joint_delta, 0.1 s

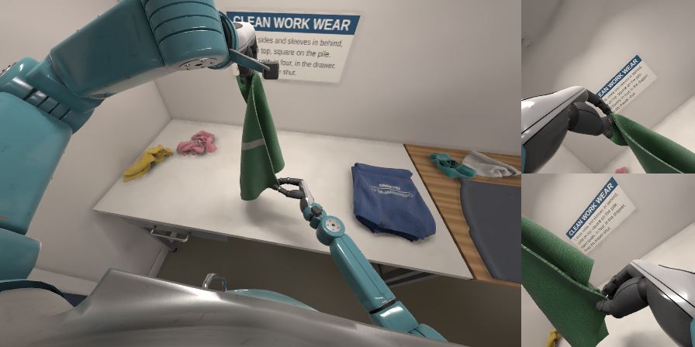R joints 8 11 -32 86 105 -10 -6, 474 17 1038, 22 97 -9, 98 -22 0, 2, tips 15 34 125, 21 53 126, 4 50 126. L joints 93 34 -67 124 36 -100 74, 497 111 1381, 50 0 -87, -87 0 -50, 0, tips 16 -58 118, 22 -68 124, 5 -37 120. Torso joints 483. Base. Head 10 50. Camera 99 13 1536, 63 11 -77, 18 -98 0

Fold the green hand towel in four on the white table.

R500500500500500500500498t500508499i500493498m500497499 Lt504482488i499519494m500501499
